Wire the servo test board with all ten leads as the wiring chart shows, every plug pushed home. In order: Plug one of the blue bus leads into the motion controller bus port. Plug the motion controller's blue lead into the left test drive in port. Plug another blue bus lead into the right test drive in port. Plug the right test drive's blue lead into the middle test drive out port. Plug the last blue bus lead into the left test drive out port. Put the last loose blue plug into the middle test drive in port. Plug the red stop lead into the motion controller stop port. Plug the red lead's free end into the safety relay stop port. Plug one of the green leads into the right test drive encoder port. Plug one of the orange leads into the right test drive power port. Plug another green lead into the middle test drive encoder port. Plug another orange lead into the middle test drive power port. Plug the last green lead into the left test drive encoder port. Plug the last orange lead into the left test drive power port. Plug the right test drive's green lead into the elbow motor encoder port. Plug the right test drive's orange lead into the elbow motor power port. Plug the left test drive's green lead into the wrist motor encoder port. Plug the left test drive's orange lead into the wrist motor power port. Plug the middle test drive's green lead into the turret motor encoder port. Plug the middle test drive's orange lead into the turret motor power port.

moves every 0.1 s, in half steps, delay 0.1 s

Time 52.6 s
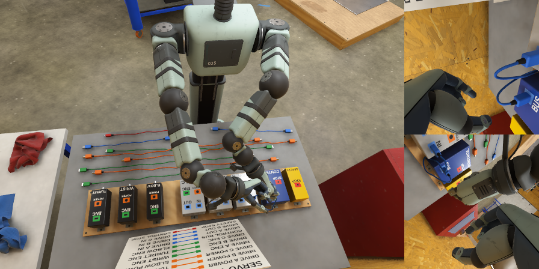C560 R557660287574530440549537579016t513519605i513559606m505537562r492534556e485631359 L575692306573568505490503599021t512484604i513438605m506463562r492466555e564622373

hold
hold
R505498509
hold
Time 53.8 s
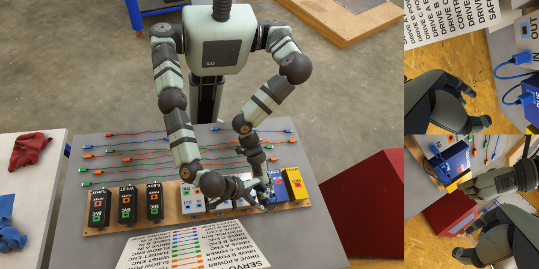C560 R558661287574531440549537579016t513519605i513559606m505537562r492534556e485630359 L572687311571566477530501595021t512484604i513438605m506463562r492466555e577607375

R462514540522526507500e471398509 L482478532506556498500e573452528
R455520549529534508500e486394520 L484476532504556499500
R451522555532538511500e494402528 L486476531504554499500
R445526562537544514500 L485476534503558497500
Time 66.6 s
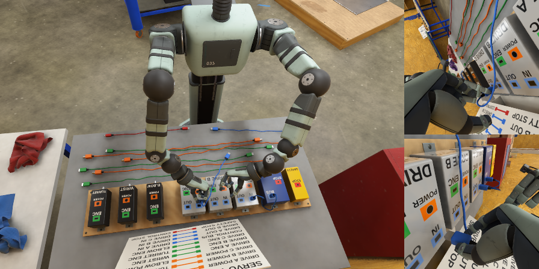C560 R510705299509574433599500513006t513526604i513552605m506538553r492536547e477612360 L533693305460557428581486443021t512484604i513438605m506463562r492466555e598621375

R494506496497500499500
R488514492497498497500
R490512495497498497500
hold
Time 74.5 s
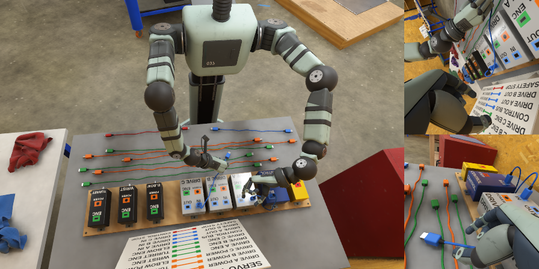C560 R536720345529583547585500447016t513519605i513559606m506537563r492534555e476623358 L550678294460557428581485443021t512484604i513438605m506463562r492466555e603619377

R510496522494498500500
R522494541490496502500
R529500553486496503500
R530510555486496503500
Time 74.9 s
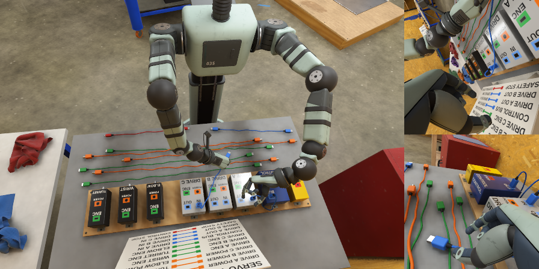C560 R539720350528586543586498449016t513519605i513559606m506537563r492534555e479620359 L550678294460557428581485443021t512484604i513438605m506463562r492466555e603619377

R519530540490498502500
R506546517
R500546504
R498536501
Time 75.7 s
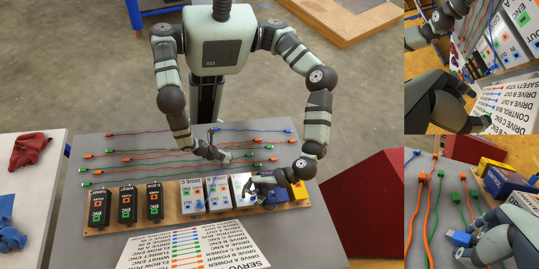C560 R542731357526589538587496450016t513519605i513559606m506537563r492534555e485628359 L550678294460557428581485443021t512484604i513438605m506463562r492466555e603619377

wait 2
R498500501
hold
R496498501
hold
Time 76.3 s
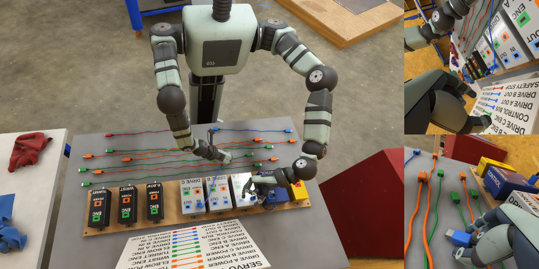C560 R542731357526589538587496450016t513519605i513559606m506537563r492534555e485628359 L550678294460557428581486443021t512484604i513438605m506463562r492466555e603619377

hold
hold
Rt500506500i500495500
Rt500507500i500494500
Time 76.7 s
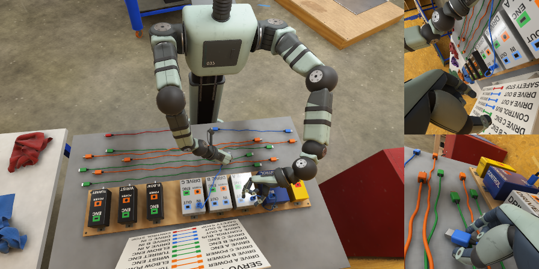C560 R542731356526589538587496450016t513519605i513559606m506537563r492534555e484628359 L550678294460557428581485443021t512484604i513438605m506463562r492466555e603619377

Ri500493500
Rt500506500i501493500
Rt500502499i500497499
Rt500506498i501494498m500500499
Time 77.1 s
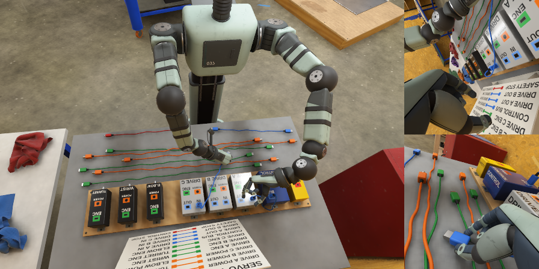C560 R542731356526589538587496450007t513525605i513553606m506537563r492534555e484628359 L550678294460557428581485443021t512484604i513438605m506463562r492466555e603619377

Rt501510496i502490496m500500497r500500498
Rt501513496i502488496
Ri502488496m500500497r500500497
Rm500500497
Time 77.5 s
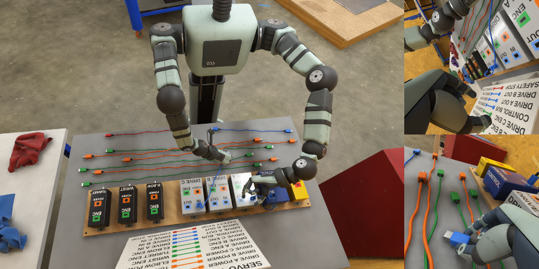C560 R542731356526589538587496450006t513526604i514552605m506537560r492534554e484628359 L550678294460557428581485443021t512484604i513438605m506463562r492466555e603619377

Rr500500498
Rm500500497r500500498
hold
Rm500500497r500500498
hold
Rm500500498r500501498
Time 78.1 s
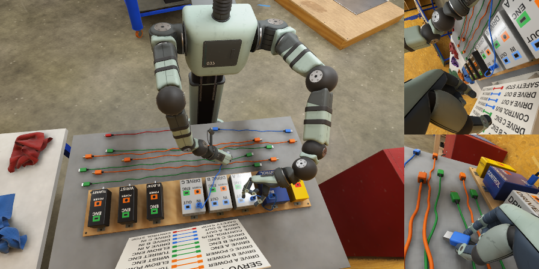C560 R542731356526589538587496450006t512526604i514551605m506537555r492534550e484628359 L550678294460557428581485443021t512484604i513438605m506463562r492466555e603619377

hold
Rm500501498r500501498
hold
R497482497498498501500
R493454488494496502500
R489428470481490507500t501511497i501489496r500501499 L498502507
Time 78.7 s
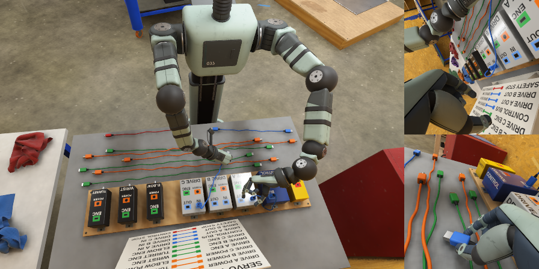C560 R542728356525589537587496451006t512526604i514551605m506538553r492535548e484626359 L550678294460557428581485443021t512484604i513438605m506463562r492466555e603619377

R482414447466482513500 L499510513
R477410428456474519500 L498518522
R474408416448470520500i501490497 L497524527
R472418410443470520500 L496528529e513508501
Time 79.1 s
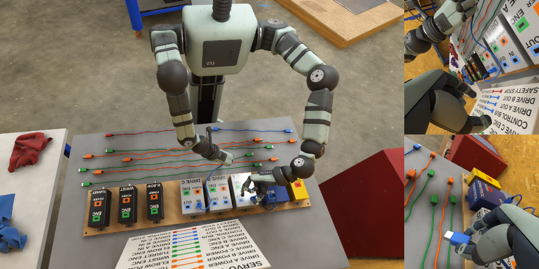C560 R537710342511598515594495465006t512526604i513551605m506538553r492536547e487607363 L550682297460557428581485443021t512484604i513438605m506463562r492466555e604619377

R468432405438470517500 L495534532501500502500
R467454403437470515500 L495534532
R466474400436468512500 L495534532
R464496400436468507500 L496528527
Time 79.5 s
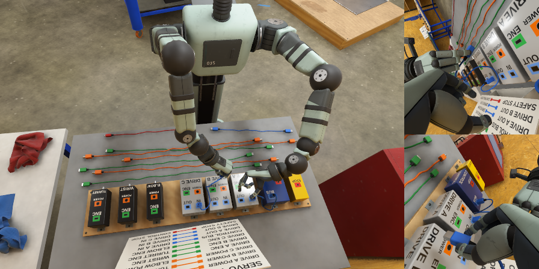C560 R530698320500596472599497490006t513526604i513552605m506538553r492536547e491595369 L549689303459557428581486443021t512484604i513438605m506463562r492466555e607619378

R466514406439470504500 L495522521
R474528426449474502500 L495514515
R486544458468484500500 L497506510
R495540482482492498500
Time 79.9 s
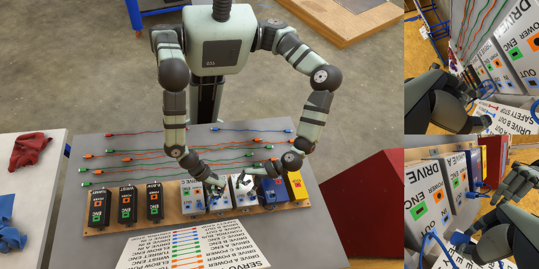C560 R524701301507578438599500511006t513526604i513552605m506538553r492536547e488605364 L549693307460557428581486443021t512484604i513438605m506463562r492466555e608620379

hold
R499502503
hold
hold
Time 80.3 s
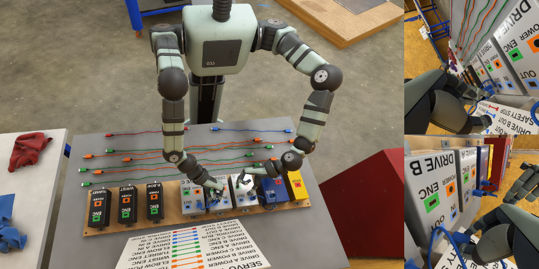C560 R524705299509574434599500513006t513526604i513552605m506538553r492536547e487612361 L549693307459557428581486443021t512484604i513438605m506463562r492466555e608620379

hold
R501508504490502497500
R502514506485504495500
R501510508490502495500
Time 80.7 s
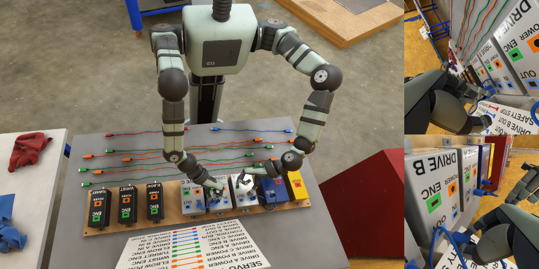C560 R525706299509572431599499512006t513526604i513552605m506538553r492536547e487613361 L549693307459557428581486443021t512484604i513438605m506463562r492466555e608620379

R500502504495500498500
hold
hold
R499504503t501513497i502487496
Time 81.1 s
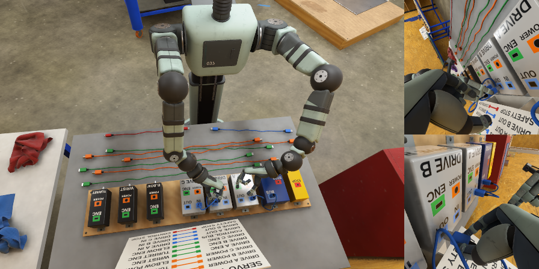C560 R525707300510569428599498512006t513526604i513552605m506538553r492536547e487615361 L549693307459557428581486443021t512484604i513438605m506463562r492466555e608620379

R500508504t501513496
R499510503498500501500i502486495
R499508503t501514496
R499506503
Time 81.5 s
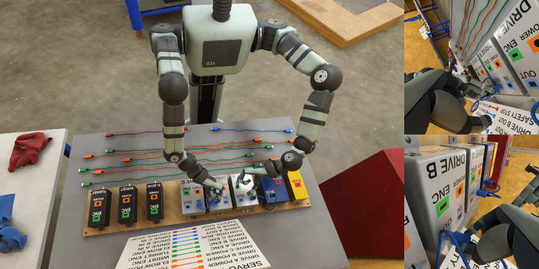C560 R525709300510568428599499512006t512526604i513552605m506538553r492536547e487616361 L549693307459557428581486443021t512484604i513438605m506463562r492466555e608620379

hold
hold
R494510502t503517494i503482493m500500501
R490516502t505528487i506472486r500500501
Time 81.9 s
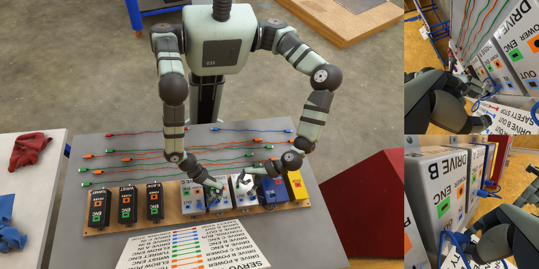C560 R525709300510568428599499512006t511526604i513552605m506538553r492536547e487617361 L549693307459557428581486443021t512484604i513438605m506463562r492466555e608620379

R485520501t507536480i508465478
R485520499t506536480i508464478
R485518501
Rm500500499r500500499 L497500499
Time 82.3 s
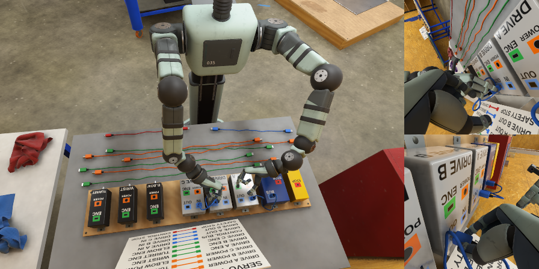C560 R524711300511568427599498512004t510529604i513553606m506538553r492536548e486619360 L549693307459557428581486443021t512484604i513438605m506463562r492466555e608620379

hold
hold
hold
R485520499
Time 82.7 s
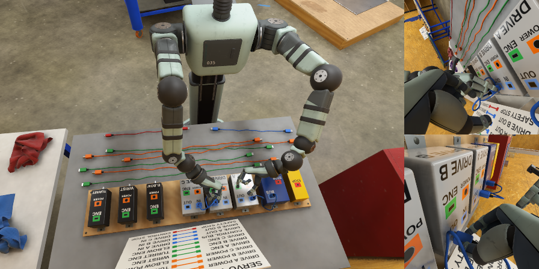C560 R524711300511568427599497512003t510530603i513553606m506538552r492536547e485619360 L549693307459557428581486443021t512484604i513438605m506463562r492466555e608620379

R480524499
R478528498
R476532499
R478532498
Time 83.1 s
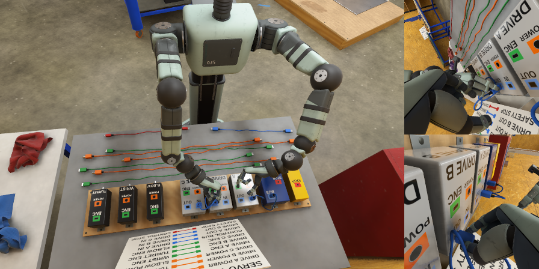C560 R523713300511568427599497513002t509533602i512557606m506538552r492536547e485621360 L549693307459557428581486443021t512484604i513438605m506463562r492466555e608620379

R478530498
Rt509528484i509456476
R482528498
hold
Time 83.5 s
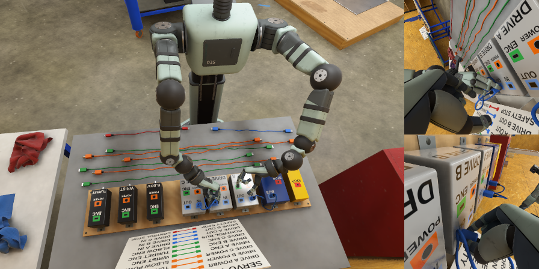C560 R522714300512567427599496513000t507537601i512560606m506538552r492536547e484623359 L549693307459557428581486443021t512484604i513438605m506463562r492466555e608620379

hold
R492514501t510524486i509454477
R501504502t509515493i507463485m500499502r500500502
R507496502t507496501i503484496m500498506r500498505
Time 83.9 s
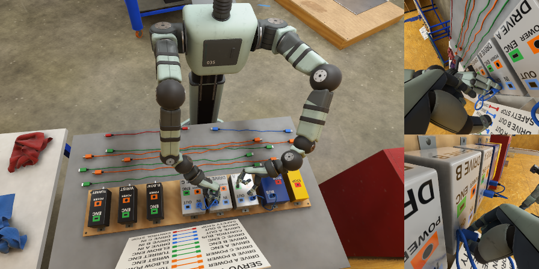C560 R522714300511568427599497512000t507537601i512560606m506538552r492536547e484623359 L549693307459557428581486443021t512484604i513438605m506463562r492466555e608620379

R510490503t505482503i501501499m499500507r500497506
R508488503501500502500t505482502i500505499m499500506r500498506
R506488504t503483502i499507500m500500504r500500505
Rt501492501i500504500m500499503
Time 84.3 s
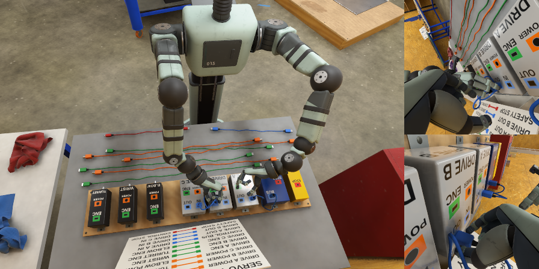C560 R524712300510569428599498512016t513520604i513560605m505537560r492533553e486619360 L549693306459557428581486443021t512484604i513438605m506463562r492466555e608620379

R501494504t500499500i500501500m500500502
hold
hold
hold
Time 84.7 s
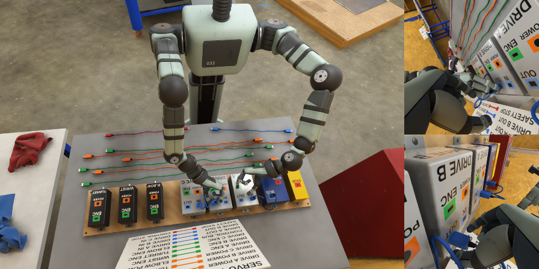C560 R525711300510569428599498512021t513516604i513562605m505536562r492534556e487618360 L549693307460557428581486443021t512484604i513438605m506463562r492466555e608620379

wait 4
R500498504
hold
R499498503
hold
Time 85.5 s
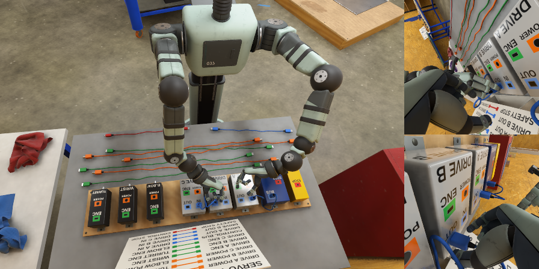C560 R525711300510569428599498512021t513516604i513562605m505536562r492534556e487618360 L549693307459557428581486443021t512484604i513438605m506463562r492466555e608620379

hold
R495482521
R493464539
R494456545
R494462541
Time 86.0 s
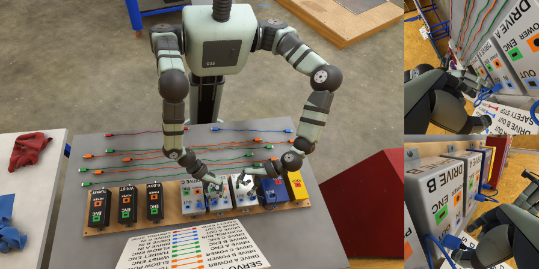C560 R524707305510569428599498512021t513516604i513562605m505536562r492534556e487613361 L549693307459557428581486443021t512484604i513438605m506463562r492466555e608620379

R495478526
R497492510
hold
hold
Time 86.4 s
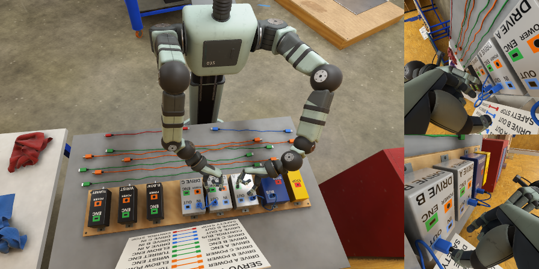C560 R523703309510569428599498512021t513516604i513562605m505536562r492534556e488607363 L549693307459557428581486443021t512484604i513438605m506463562r492466555e608620379

hold
hold
B499496500
B495485500
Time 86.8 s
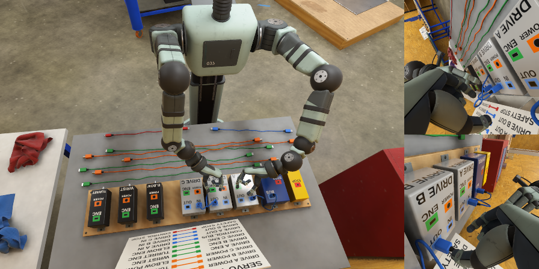C560 R523703309510569428599498512021t513516604i513562605m505536562r492534556e488607363 L549693307459557428581486443021t512484604i513438605m506463562r492466555e608620379

B491470500
B487458499
B485451498
B484450499
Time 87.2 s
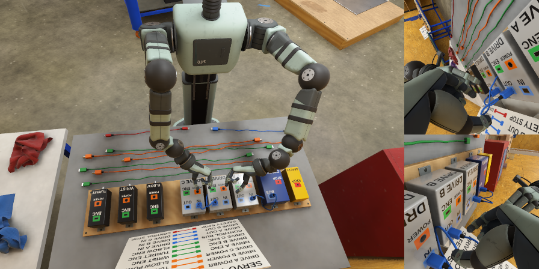C560 R509703311510569428599499512021t513516604i513562605m505536562r492534556e476607365 L535693309459557429581486443021t512484604i513438605m506463562r492466555e596619381

B486455499
B490466499
B495482500
hold
